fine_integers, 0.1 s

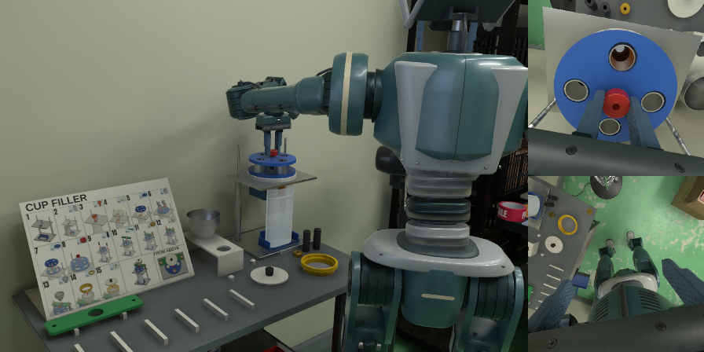R 288 -12 674, 0 0 -100, 0 -100 0, 110. L 517 454 320, 0 0 -100, -72 69 0, 29. Base. Camera -1115 185 705, 95 17 -27, 19 -98 3
28777,-1178,67382,-31414,-5,-1,11000,51701,45385,32023,12318,-28889,-7,2888,0,0,0

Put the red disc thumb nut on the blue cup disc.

28789,-1193,67371,-31412,-4,4,11000,51662,45292,31927,5504,-30921,-11,4188,6,3,1
